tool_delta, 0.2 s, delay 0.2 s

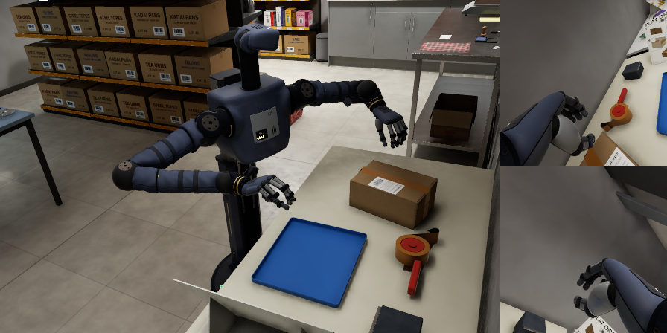R 46 690 989, 68 50 -54, 39 -87 -31, 18, tips 16 30 124, 24 63 126, 6 63 125, -10 40 66, -21 39 60. L 432 703 1325, 12 94 -32, -35 34 87, 35, tips 15 -22 124, 21 -72 125, 4 -72 125, -13 -73 122, -28 -74 109. Base. Camera 1786, -4 49 87, 100 9 0

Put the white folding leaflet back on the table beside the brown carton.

R499500500500500500501t500500500m500499499r500500500l500500500 L501499500t500500500i500500500m500500500r500500500l501500500 B513499369
